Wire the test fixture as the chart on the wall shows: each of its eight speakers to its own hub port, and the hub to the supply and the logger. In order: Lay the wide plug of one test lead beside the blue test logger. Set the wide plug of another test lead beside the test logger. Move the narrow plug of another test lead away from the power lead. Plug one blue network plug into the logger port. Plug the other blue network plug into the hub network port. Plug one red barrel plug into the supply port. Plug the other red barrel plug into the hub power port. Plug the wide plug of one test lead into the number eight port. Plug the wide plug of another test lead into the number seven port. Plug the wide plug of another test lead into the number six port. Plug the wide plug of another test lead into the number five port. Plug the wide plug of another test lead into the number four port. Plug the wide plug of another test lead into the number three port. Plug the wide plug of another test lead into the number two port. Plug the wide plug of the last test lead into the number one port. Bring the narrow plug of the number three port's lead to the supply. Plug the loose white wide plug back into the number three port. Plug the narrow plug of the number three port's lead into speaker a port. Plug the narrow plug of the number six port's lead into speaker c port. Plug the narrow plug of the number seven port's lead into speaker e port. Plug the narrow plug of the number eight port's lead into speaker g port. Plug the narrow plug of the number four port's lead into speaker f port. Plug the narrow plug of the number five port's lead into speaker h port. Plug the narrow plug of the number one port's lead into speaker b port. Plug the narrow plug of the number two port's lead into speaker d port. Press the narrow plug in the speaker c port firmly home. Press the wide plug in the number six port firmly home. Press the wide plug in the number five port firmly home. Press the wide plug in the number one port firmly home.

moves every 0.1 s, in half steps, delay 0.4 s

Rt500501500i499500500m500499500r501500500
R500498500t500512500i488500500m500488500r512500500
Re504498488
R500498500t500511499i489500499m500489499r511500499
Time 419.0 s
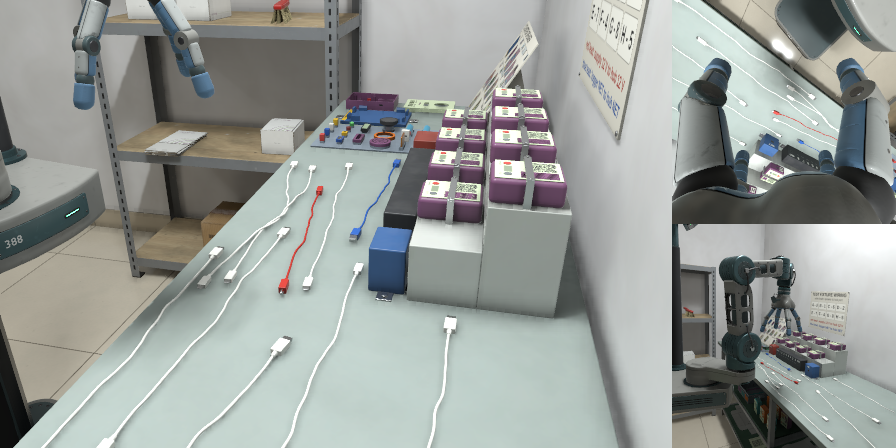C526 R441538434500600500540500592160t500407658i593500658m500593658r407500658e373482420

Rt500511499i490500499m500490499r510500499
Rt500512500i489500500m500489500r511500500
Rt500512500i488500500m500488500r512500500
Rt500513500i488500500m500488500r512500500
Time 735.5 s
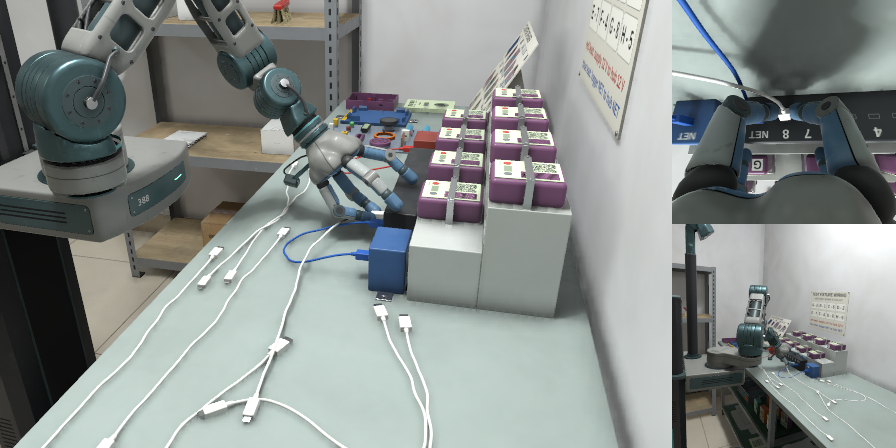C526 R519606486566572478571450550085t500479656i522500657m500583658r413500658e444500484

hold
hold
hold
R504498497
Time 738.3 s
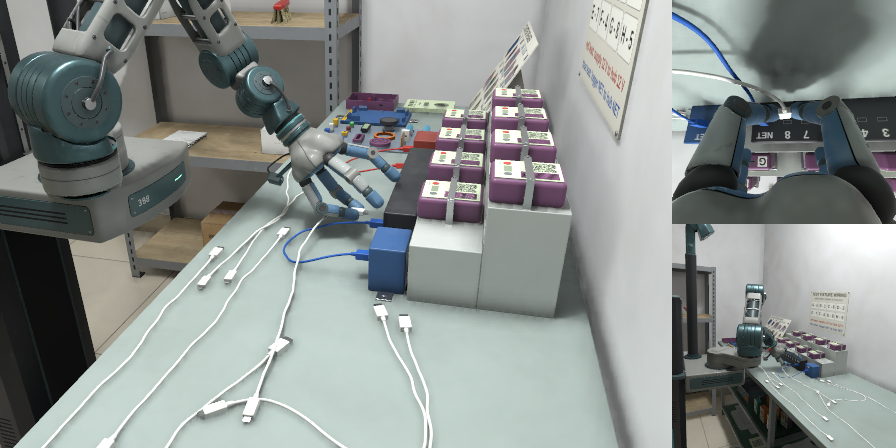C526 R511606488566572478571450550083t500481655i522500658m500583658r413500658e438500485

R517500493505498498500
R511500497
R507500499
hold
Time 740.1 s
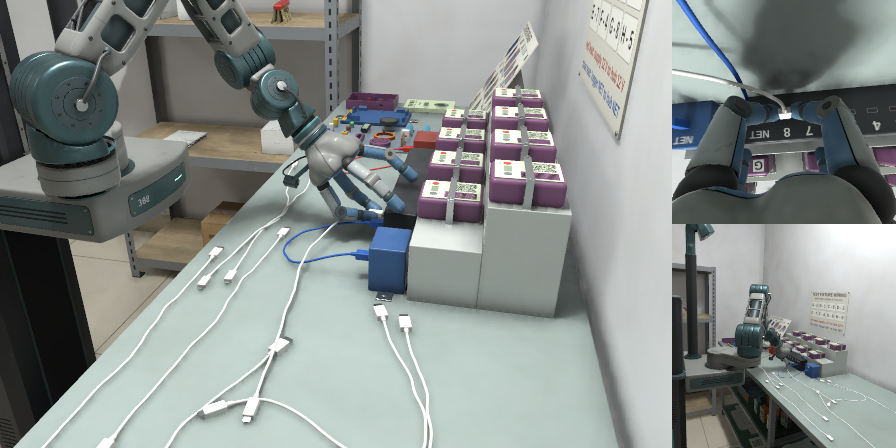C526 R519606486568572484569446549083t500481655i523500658m500583658r413500658e442500481

R504500497511498497500
R505498496505500498500
R505498498497500501500
R507500499493500501500
R510500498495500502500
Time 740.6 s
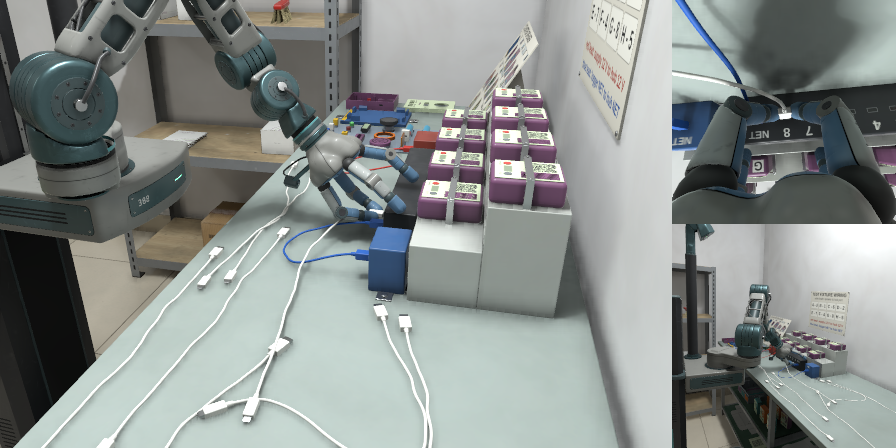C526 R520606486568572486568445548083t500481655i523500658m500583658r413500658e442499479

R513500497
R513498496
hold
hold
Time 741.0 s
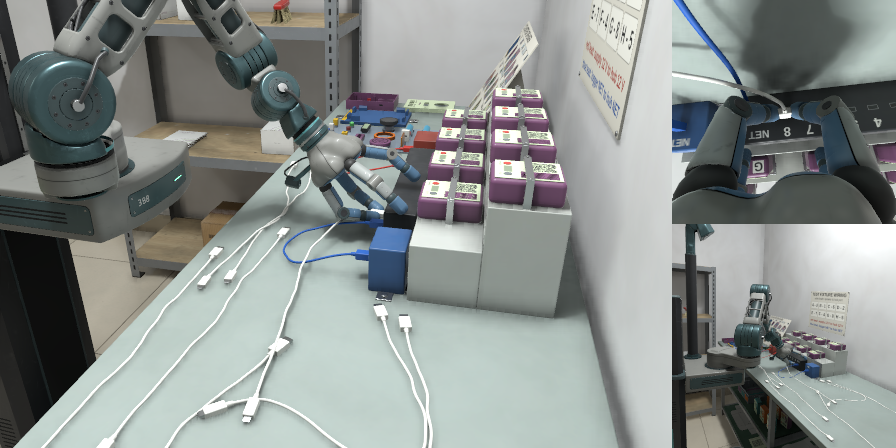C526 R520606485568572485568445549083t500481655i523500658m500583658r413500658e443500480

hold
R505502498
hold
R508500497
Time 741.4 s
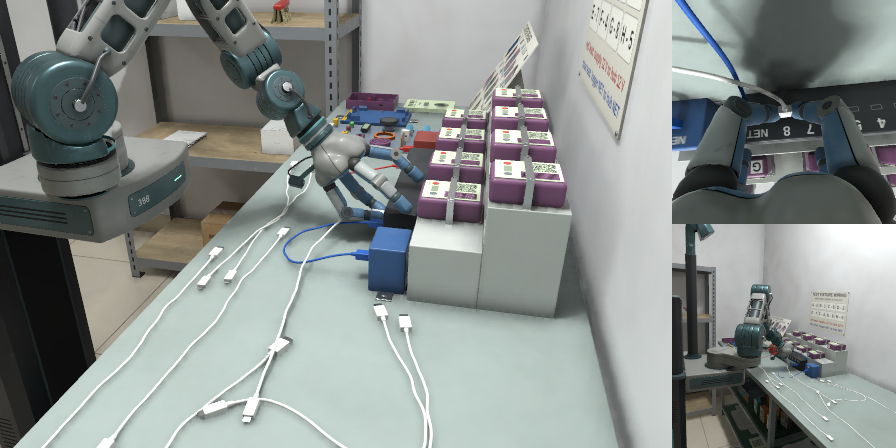C526 R522606485568572485569446549083t500481655i523500658m500583658r413500658e443500480

hold
R509500496
hold
hold
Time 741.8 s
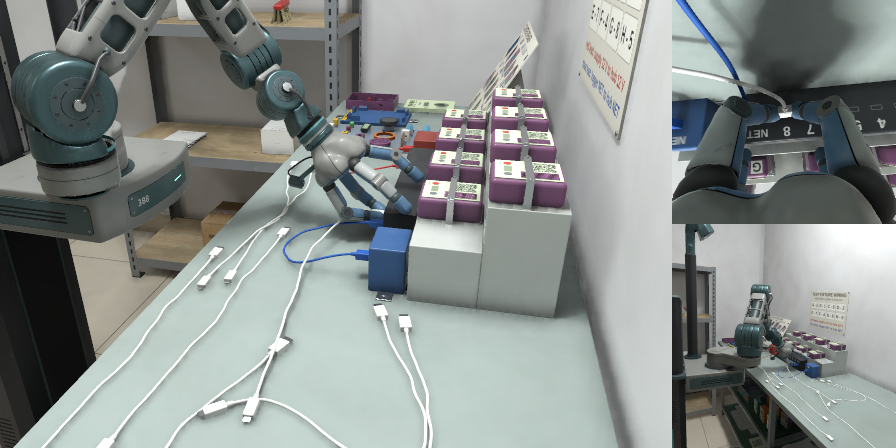C526 R522606485567572485569446549083t500481655i523500658m500583658r413500658e444500480

R505500498
R503500499
hold
R503500499
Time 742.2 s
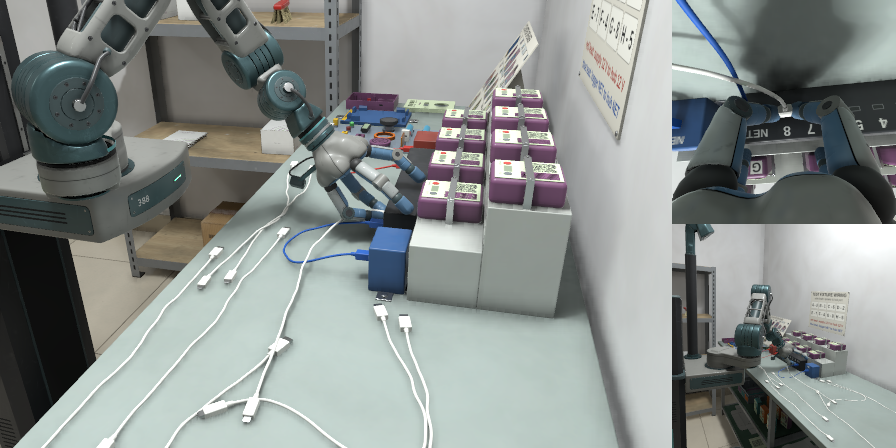C526 R522606485567572485569446549083t500481655i523500658m500583658r413500658e444500479

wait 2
R497500501
R490500502
R479500505
R471500508
R469500509
R470500507
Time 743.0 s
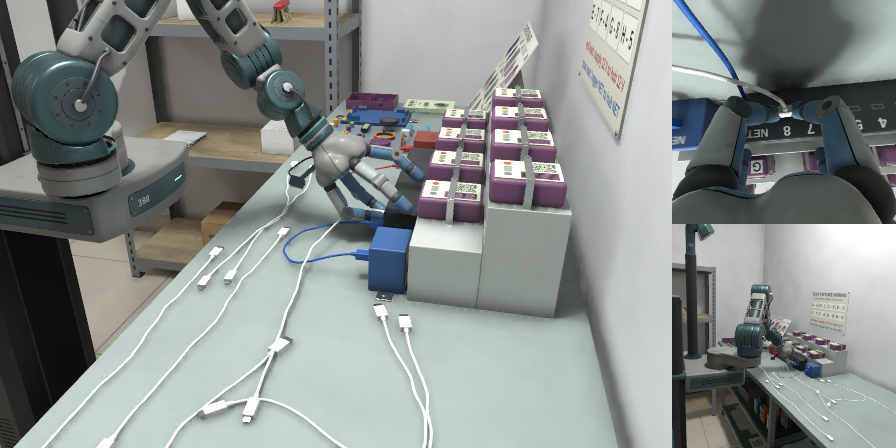C526 R522606485568572485568446549082t500482655i523500658m500583658r413500658e444500480

R477500506
R483500503
hold
hold
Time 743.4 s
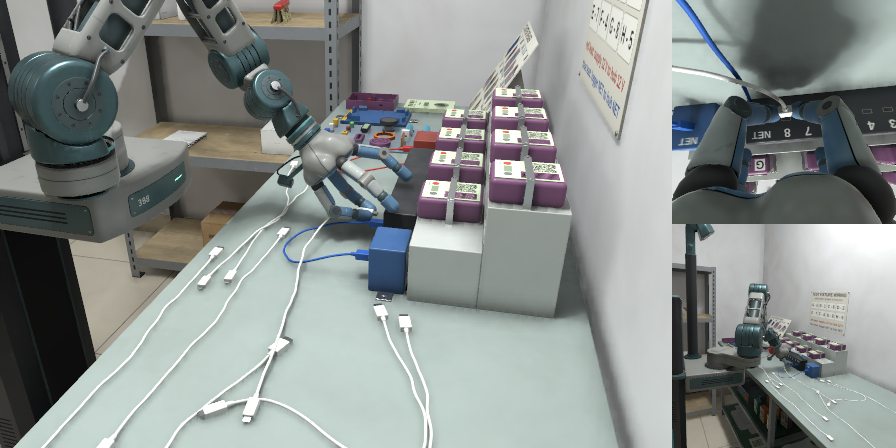C526 R515606487568572485568446549082t500482655i523500658m500583658r413500658e440498481

hold
R504502500501500498500
R508502497503500495500
R514500494505500491500
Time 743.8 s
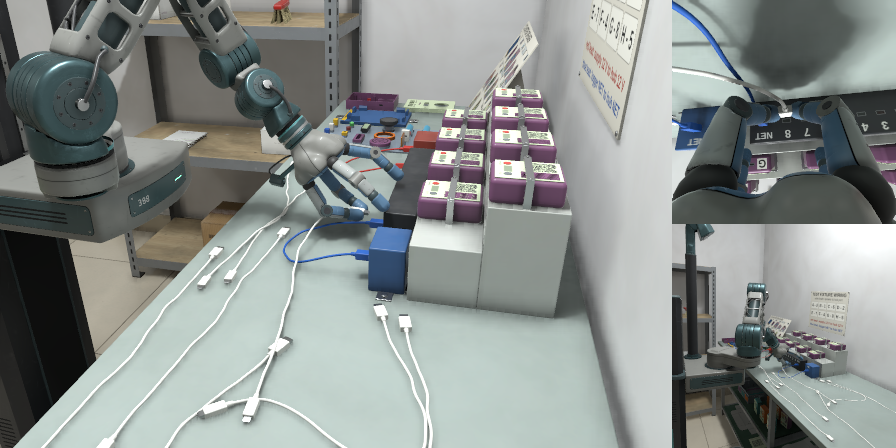C526 R513606487568572485568446549082t500482655i523500658m500583658r413500658e438498482

R519500494505500489500
R521502495505500489500
R518500496504498493500
R512500495502498496500
R506500496501500498500
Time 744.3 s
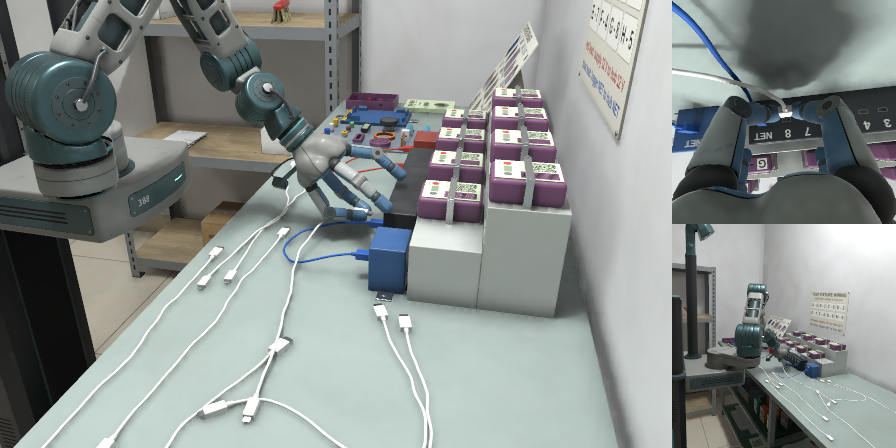C526 R515606486570570486566443548082t500482655i523500658m500583658r413500658e439499482

hold
hold
hold
hold
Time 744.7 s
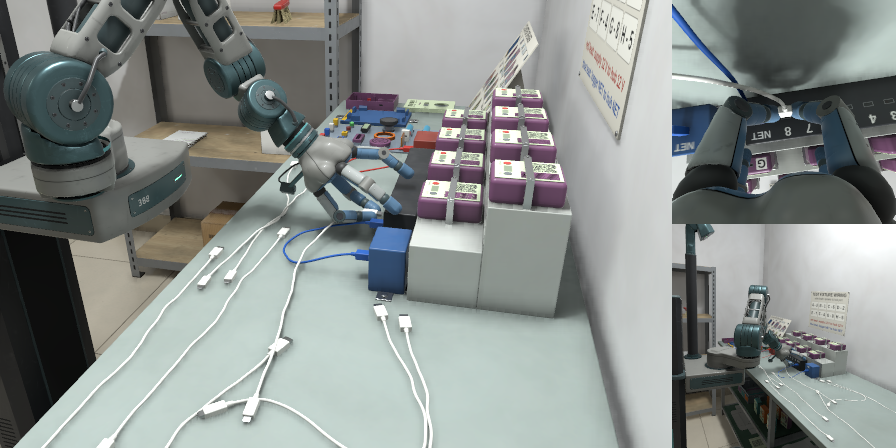C526 R519606485574566489563438547082t500482655i523500658m500583658r413500658e441501481

hold
R503500499
R506500501
R509500500
R508500497
R508500497
hold
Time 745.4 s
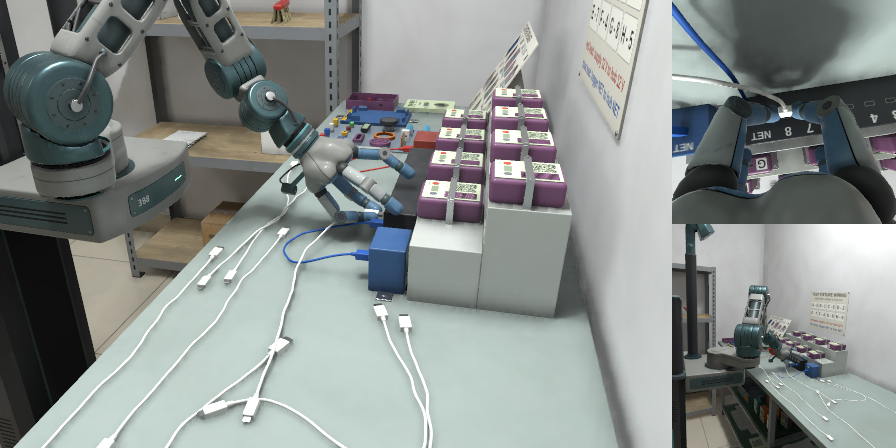C526 R519606485574566488563438546082t500482655i523500658m500583658r413500658e442501481

R504500500
hold
hold
hold
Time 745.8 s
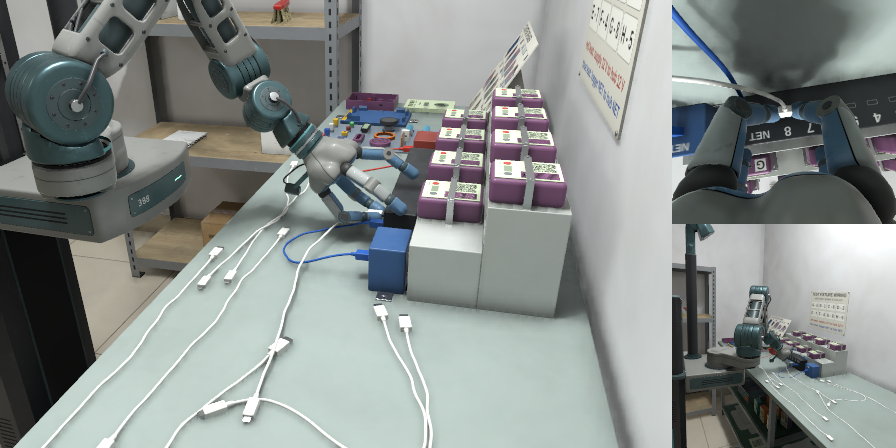C526 R521606485574566488563438546082t500482655i523500658m500583658r413500658e442501481

R503498499503500499500
R506498496
R506500496
R508500497
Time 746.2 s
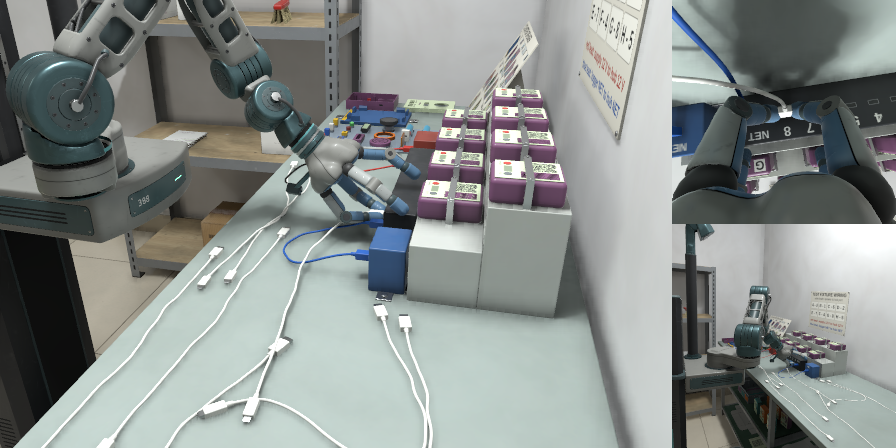C526 R521606485574566488563438546082t500482655i523500658m500583658r413500658e443501481

hold
hold
hold
hold
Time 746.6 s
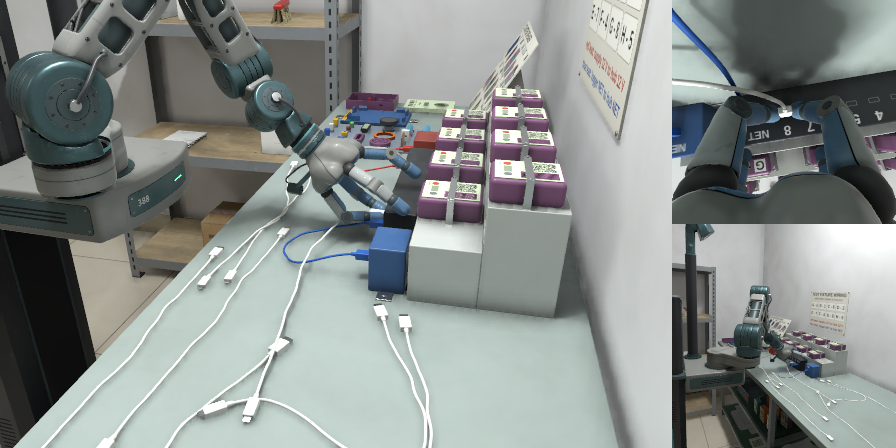C526 R522606485574566489563437546082t500482655i523500658m500583658r413500658e443501480

R503500499
hold
R501500498
hold
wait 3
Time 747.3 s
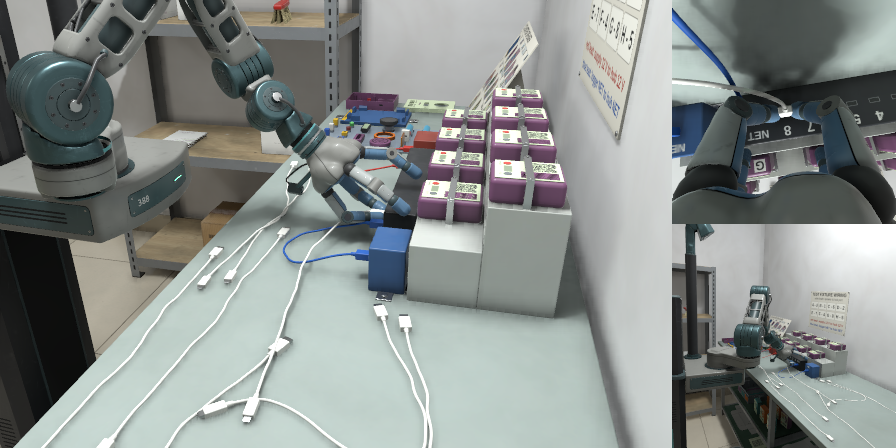C526 R522606485574566489563437546082t500482655i523500658m500583658r413500658e443501480

Rt500493500i506500500
Rt500487499i507500499
Rt500489498i507500499
Rt500490500i506500500
Rt500498502i502500501
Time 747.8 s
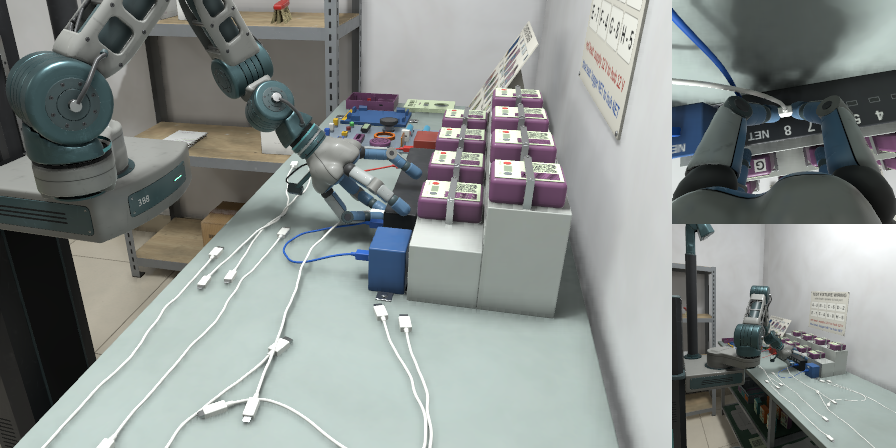C526 R522606485574566489563437546082t500482655i523500658m500583658r413500658e443501480

Rt500501504i499500501
Rt500504504
R500500500t500504504
Rt500504502
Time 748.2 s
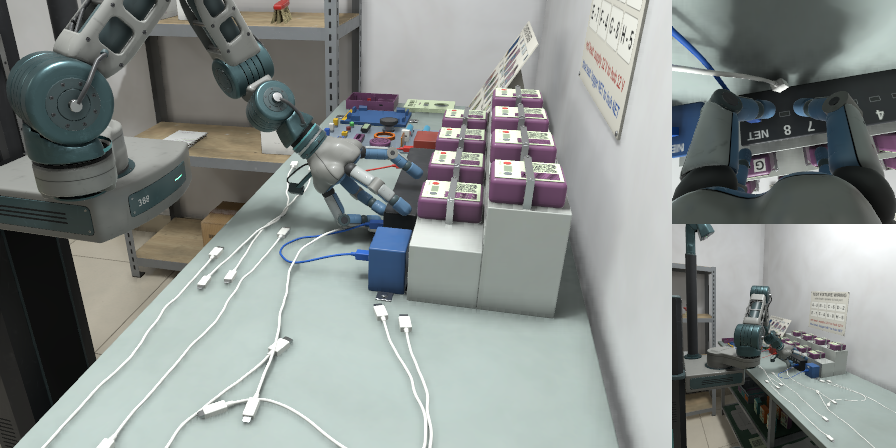C526 R522606485574566489563437546093t500471653i531500657m500583658r413500658e443501480

Rt500501499
Rt500498498
Rt500495499
Ri500500499
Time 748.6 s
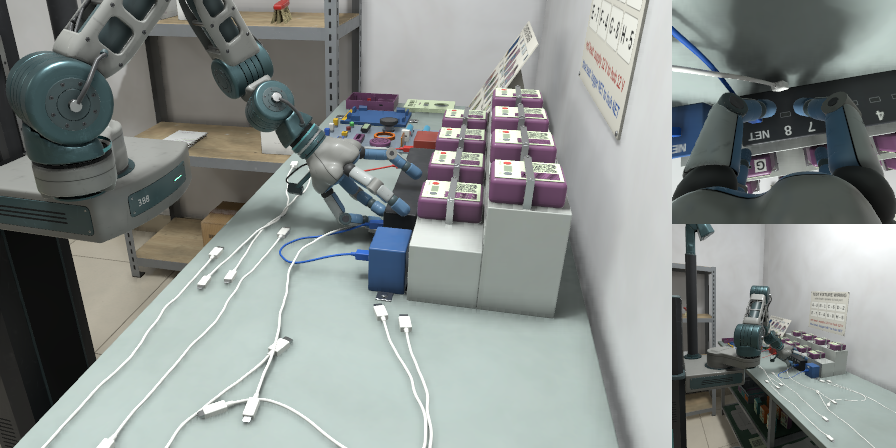C526 R522606485574566489563437546090t500474658i530500658m500583658r413500658e443501480

R497500501
R493500501
R487500503
R485500503t500498501i501500500
R481500506496498503500
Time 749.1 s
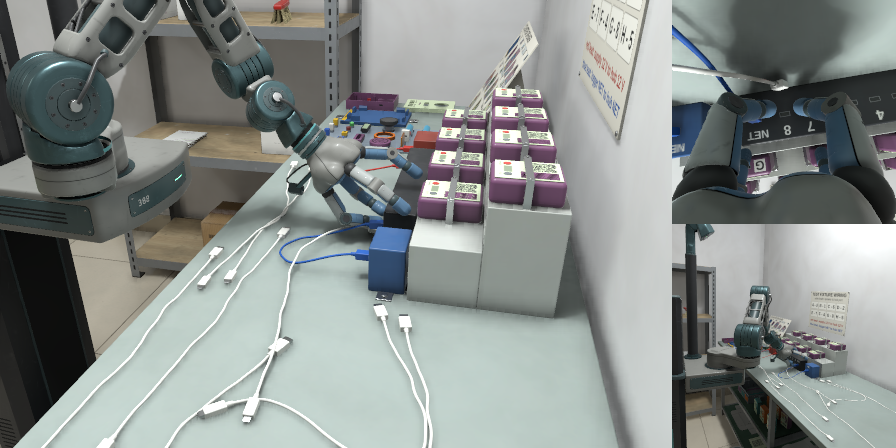C526 R522606485574566489563437546092t500472657i530500658m500583658r413500658e443501480

R481502506490496506500
R481502511487496509500t500499500
R481502511483496511500
R487500509484496510500
